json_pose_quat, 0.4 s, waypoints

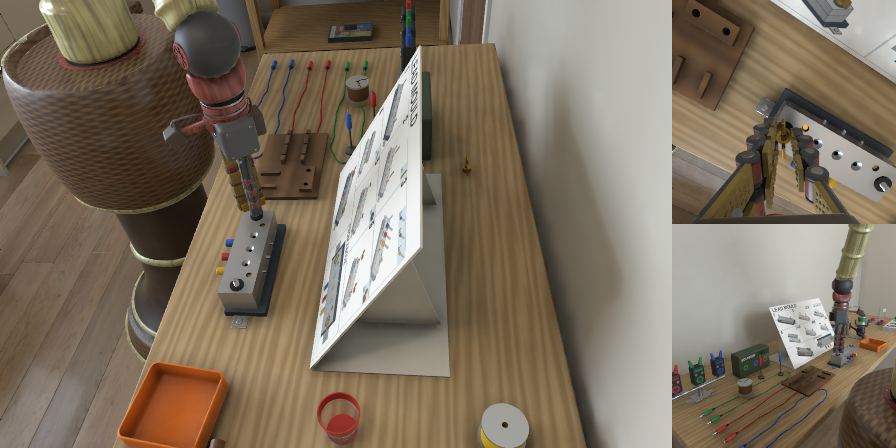R 458 -329 88, -1 1 -100, 63 -78 -1, 14. Camera 788 -915 672, -22 67 -71, 97 21 -10
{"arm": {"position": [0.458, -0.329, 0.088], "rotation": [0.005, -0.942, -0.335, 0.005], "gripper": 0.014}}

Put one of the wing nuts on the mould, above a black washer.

{"arm": {"position": [0.458, -0.330, 0.081], "rotation": [0.004, -0.942, -0.335, 0.004], "gripper": 0.007}}
